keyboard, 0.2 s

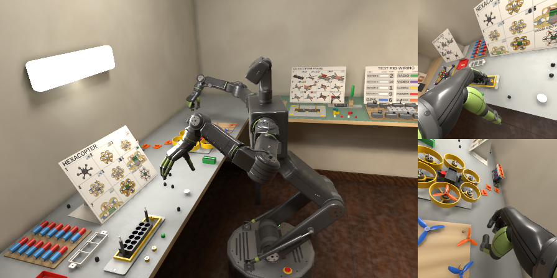R -148 639 2008, 0 100 0, -71 0 -71, 8, tips 18 30 106, 18 64 108, 6 44 74, -10 40 66, -21 39 60. L -166 581 1051, 0 100 1, 96 -1 28, 96, tips 15 12 123, 21 -106 124, 4 -106 125, -13 -107 122, -28 -104 102. Base. Camera 1590, -3 39 92, 100 8 0

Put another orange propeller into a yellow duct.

R> f42
